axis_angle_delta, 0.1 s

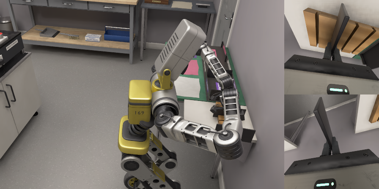R 386 -171 173, 33 -7 -94, 20 98 0, 6. L 471 120 58, 34 -5 -94, 14 99 0, 6. Base. Camera -88 -1051 1002, 2 81 -58, 100 0 4

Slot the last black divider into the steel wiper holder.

right position: 0.0 0.0 0.1; gripper: 0.0
left position: 0.0 0.0 2.0; gripper: 0.0
base: 0.0 0.0 0.0
